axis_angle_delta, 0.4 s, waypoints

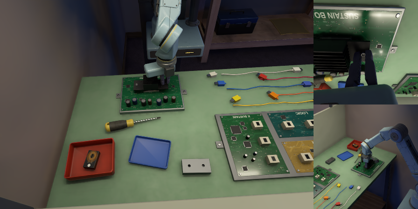R 545 -32 53, 0 0 -100, -24 97 0, 9. Camera 1055 -79 570, -61 1 -79, 5 100 -3

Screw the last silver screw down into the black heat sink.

position: 0.4 -0.1 0.0; rotation: 0.00 0.01 -1.00 51.0; gripper: 0.0
